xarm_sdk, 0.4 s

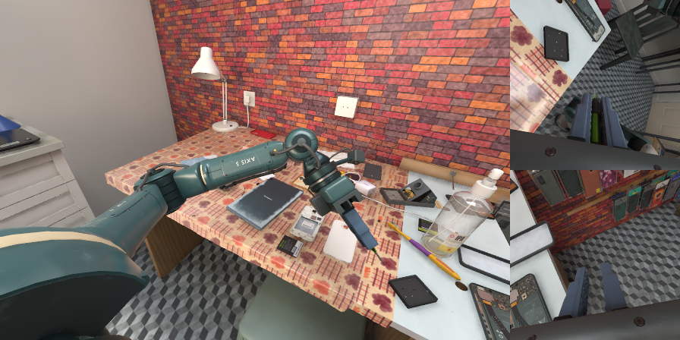R 511 -366 92, 68 -20 -71, -29 -96 0, 18. L 435 38 153, -15 -76 -64, -71 -36 60, 11. Base. Head 35 30. Camera 103 52 454, 71 49 -51, 57 -82 0
right.set_servo_cartesian([510.8, -366.4, 92.4, -179.6, -44.9, -17.0])
right.set_gripper_position(138)
left.set_servo_cartesian([435.2, 38.2, 152.6, 136.6, -29.1, -38.2])
left.set_gripper_position(82)
base.move(0.0, 0.0, 0.0)
head.move(35.0, 30.5)

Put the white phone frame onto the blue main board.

right.set_servo_cartesian([510.8, -366.2, 92.2, -179.7, -44.9, -16.8])
left.set_servo_cartesian([449.9, 20.4, 141.8, 145.2, -26.8, -41.5])
left.set_gripper_position(3)
base.move(-0.1, 0.1, 0.0)
